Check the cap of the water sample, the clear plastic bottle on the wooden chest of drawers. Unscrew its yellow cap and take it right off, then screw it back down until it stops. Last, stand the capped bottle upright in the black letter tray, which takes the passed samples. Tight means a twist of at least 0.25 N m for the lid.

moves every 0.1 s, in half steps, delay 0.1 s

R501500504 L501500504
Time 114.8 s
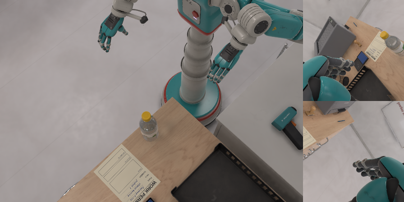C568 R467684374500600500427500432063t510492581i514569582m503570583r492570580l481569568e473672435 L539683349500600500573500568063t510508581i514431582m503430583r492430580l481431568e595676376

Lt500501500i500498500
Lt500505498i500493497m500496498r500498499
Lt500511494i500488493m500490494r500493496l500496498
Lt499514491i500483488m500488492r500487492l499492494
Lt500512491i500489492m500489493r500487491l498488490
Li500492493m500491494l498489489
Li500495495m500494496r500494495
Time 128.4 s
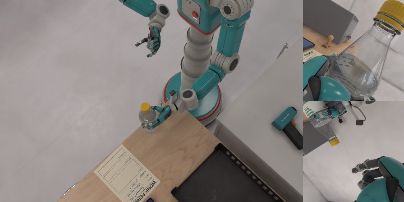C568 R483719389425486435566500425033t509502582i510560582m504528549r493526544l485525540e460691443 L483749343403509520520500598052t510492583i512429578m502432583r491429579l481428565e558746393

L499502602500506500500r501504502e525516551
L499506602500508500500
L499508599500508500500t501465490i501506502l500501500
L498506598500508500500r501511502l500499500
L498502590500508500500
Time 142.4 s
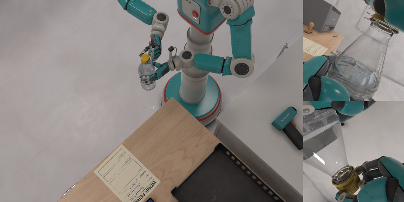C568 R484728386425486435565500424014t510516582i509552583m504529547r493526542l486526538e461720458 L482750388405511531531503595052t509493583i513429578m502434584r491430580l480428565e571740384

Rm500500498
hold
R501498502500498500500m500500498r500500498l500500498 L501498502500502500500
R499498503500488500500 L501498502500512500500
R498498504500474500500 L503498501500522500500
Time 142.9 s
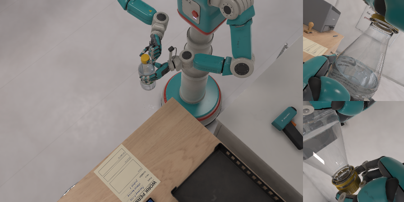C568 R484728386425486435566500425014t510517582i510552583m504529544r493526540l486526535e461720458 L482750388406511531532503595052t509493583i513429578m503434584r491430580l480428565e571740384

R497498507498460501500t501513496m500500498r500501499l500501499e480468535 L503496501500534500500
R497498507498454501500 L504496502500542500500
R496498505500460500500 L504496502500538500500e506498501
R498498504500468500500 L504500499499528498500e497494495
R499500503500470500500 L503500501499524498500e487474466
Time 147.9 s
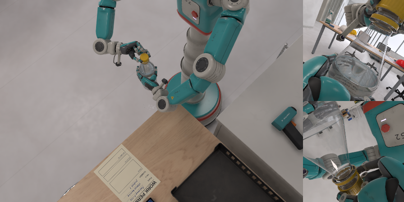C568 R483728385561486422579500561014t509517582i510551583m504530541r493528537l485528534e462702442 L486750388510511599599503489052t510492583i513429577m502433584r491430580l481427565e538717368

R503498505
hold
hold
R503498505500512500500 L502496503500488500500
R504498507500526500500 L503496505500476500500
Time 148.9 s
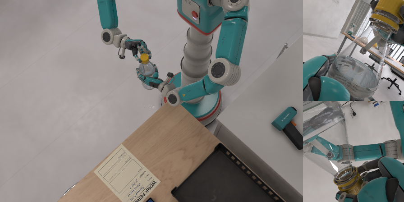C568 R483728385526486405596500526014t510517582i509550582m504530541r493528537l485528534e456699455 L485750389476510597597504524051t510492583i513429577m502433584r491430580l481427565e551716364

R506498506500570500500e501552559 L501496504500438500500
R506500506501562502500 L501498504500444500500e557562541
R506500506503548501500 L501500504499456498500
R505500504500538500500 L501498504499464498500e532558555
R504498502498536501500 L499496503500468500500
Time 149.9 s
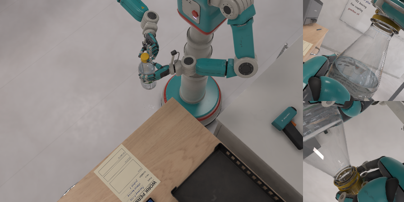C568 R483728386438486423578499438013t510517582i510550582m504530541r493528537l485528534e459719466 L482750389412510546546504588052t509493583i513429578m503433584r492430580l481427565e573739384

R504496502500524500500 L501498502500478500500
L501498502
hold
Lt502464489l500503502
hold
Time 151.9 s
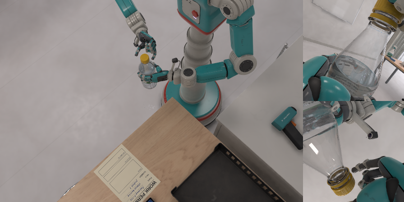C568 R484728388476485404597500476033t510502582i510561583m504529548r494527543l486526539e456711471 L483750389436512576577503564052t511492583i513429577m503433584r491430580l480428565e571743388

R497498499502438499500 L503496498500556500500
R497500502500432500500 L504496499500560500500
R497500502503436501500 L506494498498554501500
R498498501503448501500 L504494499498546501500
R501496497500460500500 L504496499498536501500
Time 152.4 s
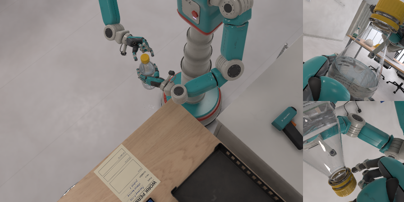C568 R483728387530486406595500530033t510502582i510560583m504529548r494527543l486526539e455700457 L485750389479512597598503521052t509493583i513429577m503433584r491430580l480428565e557739381

R501496494500470500500 L503496501498526501500
R502498496500484500500 L504496502498514501500
R503498501
hold
hold
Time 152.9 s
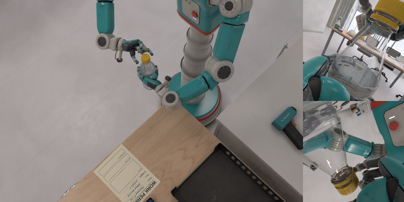C568 R483728386551486415586500551033t510502582i510560583m504529548r494527543l486526539e458700448 L486750388499512599600504501052t509493583i513429577m503433584r491430580l480428565e550736379

hold
Li501504502l502502501
L501498502
R501500502 L500498500
hold
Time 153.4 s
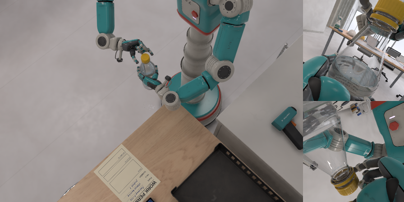C568 R483728386550486415586500551033t510502582i510560583m504529548r494527543l486526539e458700448 L486750388499512599600504501052t510493583i513428578m503433584r491430580l481427565e549736379

R501498502
L502498503
hold
Rt500499500i499499500
R504500502t500503500i499496500 L502496503499500498500
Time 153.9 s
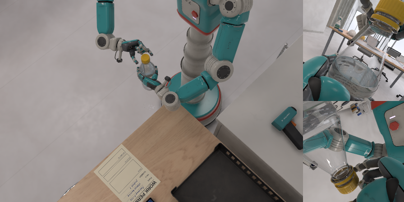C568 R483728386550486415586500551033t510502582i510560583m504529548r494527543l486526539e458701448 L486751388499512599600504501052t509493583i513429578m503433584r491430580l481427565e549736379

R505502504i500495500
Ri500495500
Rt500503500i500495500
Rt500503500i500495500
Rt500503500i500495500
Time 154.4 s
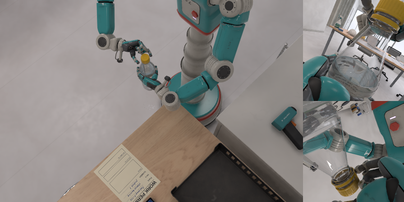C568 R483728386550486415586500551027t510505582i510554583m504529548r494527543l486526539e458701448 L486751388499513599600503501052t509493583i513428578m503433584r491430580l481427565e549736379

Rt500503500i500497500
Rt500503500i500501500
Rt500504500i500501500
Rt500504500
Rt500505500
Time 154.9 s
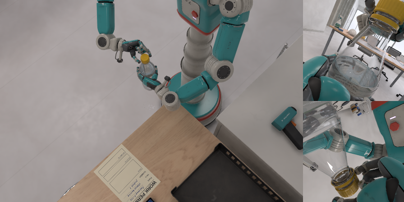C568 R483728386550486415586500551022t510509582i509553583m504529548r494527543l486526539e458701448 L486751388499512599600503501052t509493583i513428578m503433584r491430580l481427565e549736379

Rt500505500
Rt500505500
Rt500505500
Rt501511497i502488498
Rt503527488i504471490m500500499r500500498l500500498 Lt502464489m500518499l500502502
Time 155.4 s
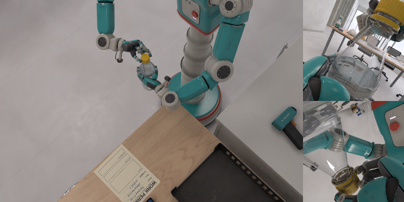C568 R483728386550486415586500551017t510515583i509554583m504529548r494527543l486526539e458701448 L486751388499512599600503501052t509493583i513429578m503433584r492430580l481427565e549736379

Rt506538475i507460477m500500498
Rt506539472i507460474
Ri507459473m500500498r500500498l501500498
Rt506536474i508457473m500500498 Ll500504502
Rt507534476m500500498r500500498
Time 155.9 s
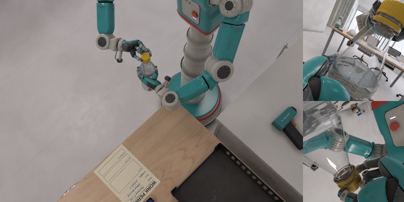C568 R483728386550486415586500551012t510521581i510555581m504529546r494527541l486526537e458701448 L486751388499513599600503501052t508493583i514429578m502433584r491430580l481427565e549736379

Rt507533477m500500498r500500498l500500498 Lt504464489i500504501l500502501
hold
R502498503500502500500 L502496503500498500500
R503498505500514500500m500500498r500501499l500501499 L502496503500488500500t505464489l499501501
R504498507500528500500 L502496503500476500500
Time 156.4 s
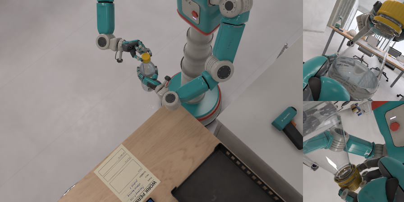C568 R483728386550486414586500550011t510521581i510555581m504529544r494527538l486526535e458701448 L486751388498513599600504502052t507493583i513429578m502433584r491430580l481428565e549736379

R504500507500546500500 L502498506500458500500
R506500506499562498500 L502498506500444500500
R507498507499572498500 L502498506499438498500t506463489i499504501m501519499r500507502l500501501
R507498507500574500500 L501498504501436497500e559512527
R506500506500566500500 L499498506502440499500
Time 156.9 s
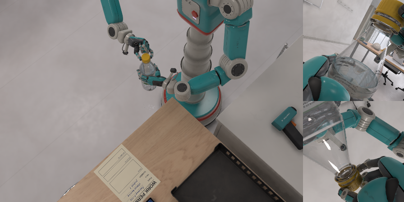C568 R483728386514485402599500514011t510521581i510555581m504529542r494528538l486527534e455702463 L485751389465513593594504535052t508493583i513429578m502433584r491430580l480428565e564742385

R507502503500556500500e520572540 L498498504500448500500t504464489m501518499r501506502l500503502
R507500503502548499500 L498498501500456500500
R507500503502542499500 L498496504501462502500
R507500503500540500500 L499496503501464502500t503464489r501509502l501502501
R506500501501540502500 L502498499500466500500
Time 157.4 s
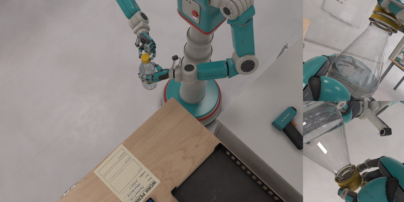C568 R483728387460486410591499459011t511521581i510555580m504529542r494528538l486527534e459718473 L483750389424513564565504576052t510493583i513429577m502433584r491429580l480428566e574741387

R506504501503540501500 L502502496499464498500
R506502501500538500500 L500500500499466498500r501507502l501500500
R504502502500536500500t504534475i508457477m500501500r499501499 L499500503499470498500
R502502503502534499500 L499500503499472498500r501505501
R502502503502526499500 L498498501500478500500r501507501l500501500
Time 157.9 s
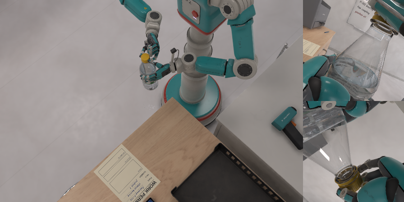C568 R483728387433486427574500432012t512520582i509553579m504530541r494528537l486527534e462723467 L483750389409512540540504591051t509493583i512429578m502434584r491430580l481428565e572738382

R501500502500514500500 L498498501500488500500
R501500502 Lr501506502l499500500
L501498502
Lm501517499r501505502l501502502
Rt502529483i506463487 Li501504502m501518499r501509502l501500500
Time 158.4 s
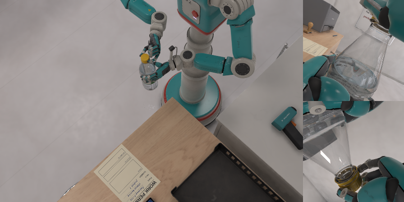C568 R483729387426486434566500425012t511520582i509554579m504530541r493528537l486527534e463726464 L482751388406512532532504595051t509492583i512429577m502434584r491430580l480428565e571740384

Rt500511496i502483498
R502500503t500499500i500501500 Lr501508502l500501501
Rt500498500i500504500 Lr501505501
Rt500497499i500506500 Ll499500500
R501498502t500478499i501515501m500499503r500498502l500500502 L501498502500498500500t502464489m502518499l500503502
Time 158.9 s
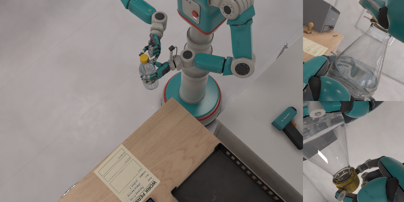C568 R483729388425486435566500425016t511517582i509556580m504530541r493528537l486527534e464726464 L482751388406513531532504595052t510493583i513428578m501434584r491430580l480427565e571740384

Rt499480500i501516500m500498505r500498503l500499502
Ri501509500m500500505r500499504l500499504 Lt500465489l501501501
Ri501497502m500500504r500500503
Ri500492502m500500503r500499502
Rr500500501 Lt499465489l500502501
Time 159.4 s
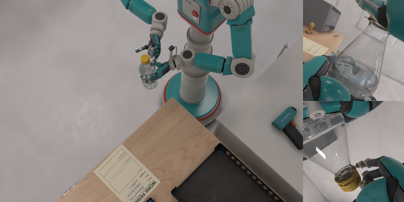C568 R483729388425486435565500424044t510497582i510571581m504529546r493527541l486526538e464726464 L482751388405512530531504595052t511492583i513428578m502434584r491430580l480427565e571740384

R504498502r500500501l500500501
R504496502m500500501r500500501 Lm502518499l500503502
R504484507r500500501 Lt501464489l499501501
R501468512500498500500r500500501
R490462524500490500500e475462527
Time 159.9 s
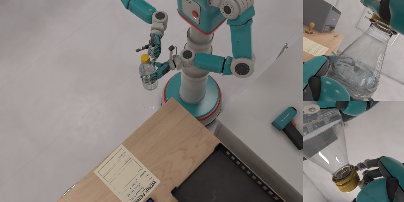C568 R484727388425486435565500424040t510497582i510565582m504529549r493526543l485526539e463726464 L482751388405512530531503595052t508492583i513428578m502433584r491430580l480428565e571740384

R476464536498480501500 L503496501l500504503
R464466543498472501500 L512496489500496500500
R463468545500472500500 L523494473499490498500
R470474537500476500500 L537490448497482499500l501503502
R477482527500482500500 L550488428498476501500
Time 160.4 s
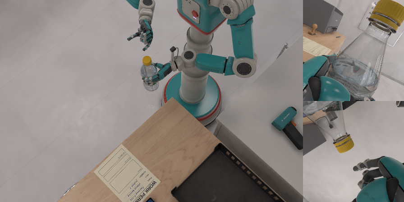C568 R477718396438486423578500437040t510497582i510565582m504529549r493526543l485526539e458714480 L484750385405513527528504596052t509493583i513428578m502433584r491430580l479428565e573739383

R488490515 L558484415500472500500
L562478413499470498500e537458473
L561472411499468498500e534454472
L559466412497468499500e531452474
L558462415498470501500e528448477
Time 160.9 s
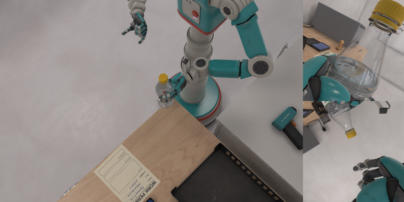C568 R474716400444486418583500444040t510497582i510565582m504529549r493526543l485526539e459710487 L497746366401513506506504600052t509492583i513428578m502433584r491430580l479428565e584729378

L558462415498470501500
L558462415497470499500
L560462414499468498500
L560464414500468500500
L559466412498470501500
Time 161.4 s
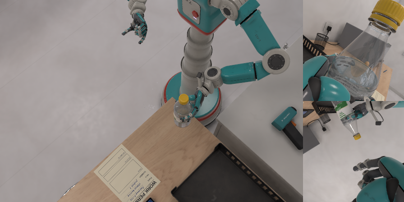C568 R474716399444486418583500444040t510497582i510565582m504529549r493526543l485526539e459710487 L514737339404513476476505597052t510492583i513428578m502433584r491430580l479428565e591715373

L561474411497468499500
L562482410499468498500
L562490410499468498500
L562494410497466499500
L561498411497466499500
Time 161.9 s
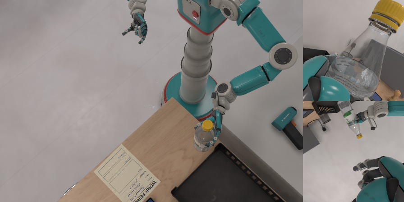C568 R474716399444486418583500444040t510497582i510565582m504529549r493526543l485526539e459710487 L530731315414513451451506587052t509493583i513428578m502433584r491430580l479428565e592707371

L559500412500468500500
L556512419500470500500
L549528433499474498500t499464489i501505502l501504503
L531550460499484498500
L513568487
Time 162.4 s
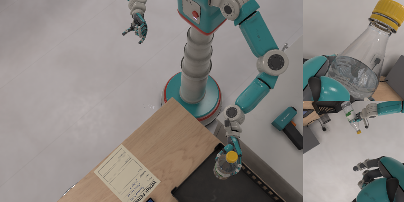C568 R474716399444486418583500444040t510497582i510565582m504529549r493526543l485526539e459710487 L545734292430513429430507571052t509493583i513428578m502433584r491430580l479428565e585716370

L503572501
L501562504
L501540504
L501522504
L501514504
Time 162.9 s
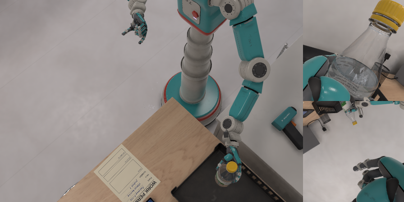C568 R474716399444486418583500444040t510497582i510565582m504529549r493526543l485526539e459710487 L546751289432512428428508569052t509493583i513428578m502433584r491430580l479428565e575727371

L501512504
hold
hold
hold
hold
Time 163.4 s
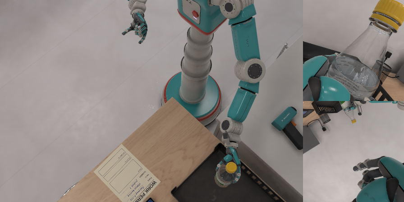C568 R474716400444486418583500444040t510497582i510565582m504529549r493526543l485526539e459710487 L546753289432513428428508569052t510493583i513428578m503433584r492430580l480428565e572728371

hold
hold
hold
hold
R499500503
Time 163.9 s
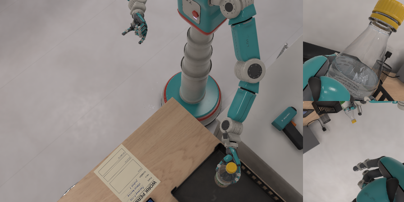C568 R474716399444486418583500444040t510497582i510565582m504529549r493526543l485526539e459710487 L546754289432513428428508569052t510492583i513428578m503433584r492430580l480428565e572728371

hold
hold
Lr501505501l500505503
L501496504500500500500
R501498504
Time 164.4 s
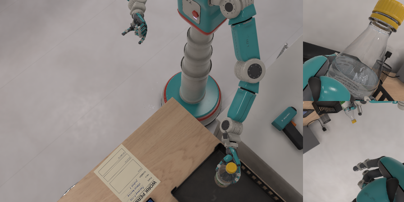C568 R474716399444486418583500444040t510497582i510565582m504529549r493526543l485526539e459710487 L546754289432513428428508569052t510492583i513428578m503433584r492430580l480428566e572728371

hold
hold
L501496504
hold
hold
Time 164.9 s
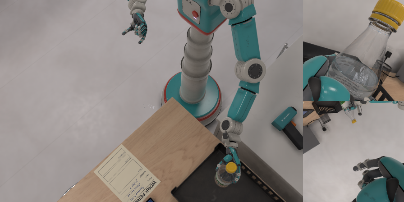C568 R474716400444486418583500444040t510497582i510565582m504529549r493526543l485526539e459710487 L546753289432513428428508569052t510492583i513428578m503433584r492430580l480429566e572728371

hold
hold
hold
hold
hold
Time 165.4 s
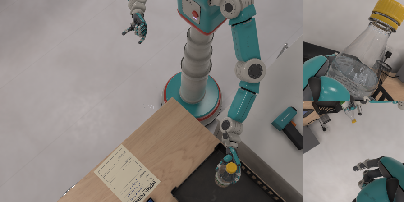C568 R474716400444486418583500444040t510497582i510565582m504529549r493526543l485526539e459710487 L546753289432513428428508569052t510492583i513427578m503433584r492430580l480429566e572728371

Lt499471493i501504502m501515500r501504501l500503502
L501498504t499488499i500502500m500506500r500502501l500501501
Lt500501500i500499499m500499500r500499500l500499499
Lt500502500i500497498m500497498r500497499l500498498
L498498504501500502500t499503500i500494497m500495497r500495498l500498498
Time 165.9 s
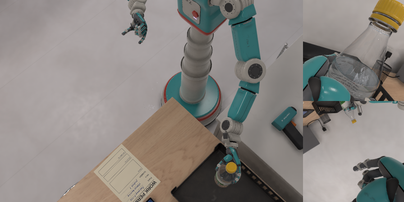C568 R474716400444486418583500444040t510497582i510565582m504529549r493526543l485526539e459710487 L547754289432513428428508569055t510495583i513427577m503432584r492429580l480428565e572728371

Lt499514496i500490495m500483489r500489493l498488487
Lt498528484i500490495m500481487r500487491l499488487
Lt498525484i500493496m500487491
Lt502514490i501496498r500493495l500498498
Lt502508494r500497497
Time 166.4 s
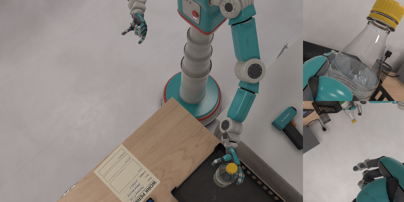C568 R474716400444486418583500444040t510497582i510565582m504529549r493526543l485526539e459710487 L546754289432513428428507569063t509517576i513415571m502413571r492415571l479416552e572728371

Lt505502497l500501502
Lt500500499
hold
hold
hold
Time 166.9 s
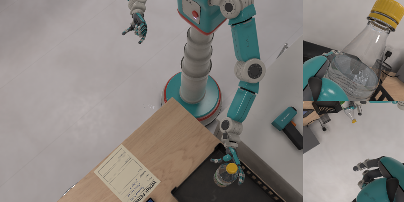C568 R474716400444486418583500444040t510497582i510565582m504529549r493526543l485526539e459710487 L546754289432513428428507569063t511525570i514413570m502412570r492412568l479417554e572728371

L503496505
L504496507
L513496515
L520494525
L528490534
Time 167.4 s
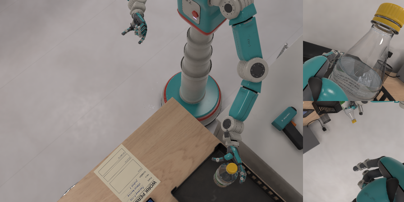C568 R474716400444486418583500444040t510497582i510565582m504529549r493526543l485526539e459710487 L548753291432513428428507569063t510525570i514413570m502412570r492412568l479417554e574728372

L533488538
L535480537
L533468538
L532452536
L531442535
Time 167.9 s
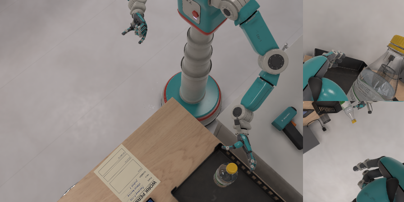C568 R474716400444486418583500444040t510497582i510565582m504529549r493526543l485526539e459710487 L557748300432513428428507569063t510525570i514413570m502412570r492412568l479417554e590721375

L522450529
L513464520
L508480512
hold
hold
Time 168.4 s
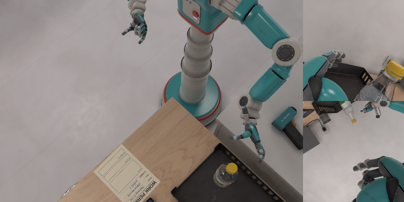C568 R474716400444486418583500444040t510497582i510565582m504529549r493526543l485526539e459710487 L561739305432513428428507569063t510525570i514413570m502412570r492412568l479417554e595702372

hold
L501496504
L501496504
hold
hold
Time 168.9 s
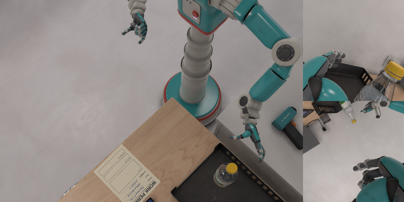C568 R474716400444486418583500444040t510497582i510565582m504529549r493526543l485526539e459710487 L561739305432513428428507569063t510525570i514413570m502412570r492412568l479417554e594701371

hold
hold
hold
hold
hold
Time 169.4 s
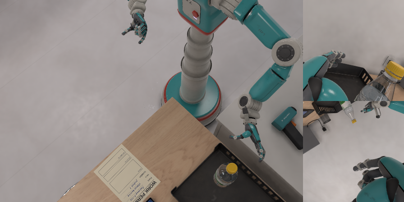C568 R474716400444486418583500444040t510497582i510565582m504529549r493526543l485526539e459710487 L561739305432513428428507569063t510525570i514413570m502412570r492412568l479417554e595701371

hold
hold
hold
hold
